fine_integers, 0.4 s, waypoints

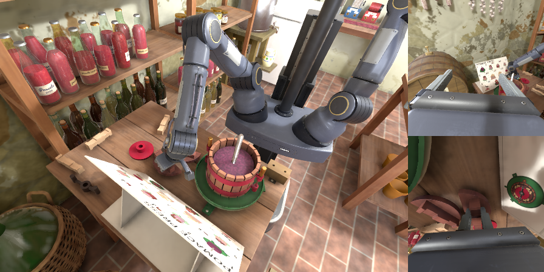R 481 -326 803, -15 -38 -91, 93 -37 0, 21. L 332 278 1200, 82 -57 -7, -57 -81 -14, 110. Base. Camera 850 -43 1439, -64 -26 -72, -44 89 7
48148,-32586,80273,23636,16076,-5081,2058,33178,27759,120019,19497,-7657,18998,11000,0,0,0

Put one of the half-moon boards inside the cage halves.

41009,-32043,93389,27382,10423,-5910,36,33136,27771,120024,19488,-7659,19011,11000,0,2,1
